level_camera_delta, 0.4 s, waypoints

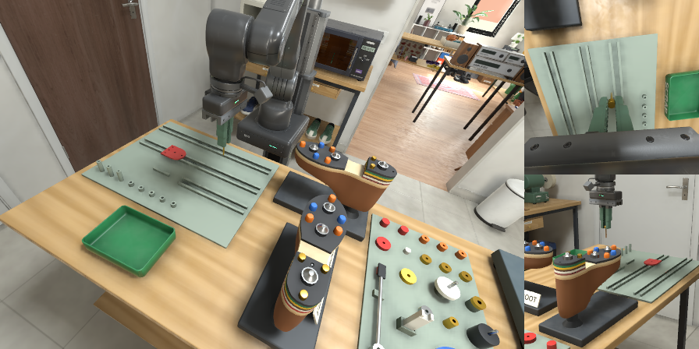R -41 331 481, 0 100 0, -43 0 -90, 10. Base. Camera 541, 10 66 74, 99 -15 0

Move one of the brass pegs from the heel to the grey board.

R361545513500500501490 B500500500
